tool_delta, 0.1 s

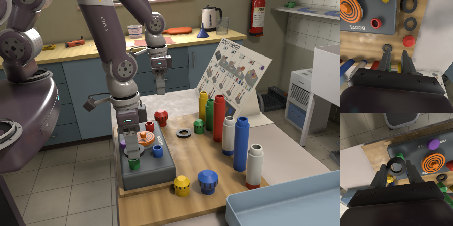R -123 390 567, 0 100 -1, -17 1 98, 53. L -56 346 852, 0 100 0, -12 0 99, 30. Base. Camera 538, -3 46 89, 100 7 0

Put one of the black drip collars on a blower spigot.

R505510506499501500494 L500500500
